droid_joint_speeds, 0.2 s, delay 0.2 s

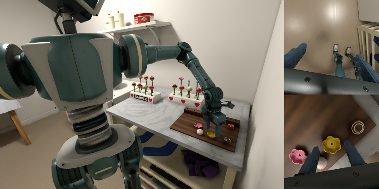R joints 92 74 126 108 -68 -55 -94, -123 -550 50, -2 -12 -99, -99 11 0, 56. L joints 82 58 -73 97 -93 100 -142, 473 317 269, 0 0 -100, 0 -100 0, 110. Torso joints 489. Base. Camera -513 -33 508, 87 -32 -38, -38 -92 -8

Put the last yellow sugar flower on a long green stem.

[0.35, 0.17, -0.13, -0.07, 0.03, 0.19, -0.17, 0.52, -0.01, 0.00, 0.00, 0.00, -0.01, -0.01, 0.00, 0.00, 0.006, 0.000, 0.000, 0.00]
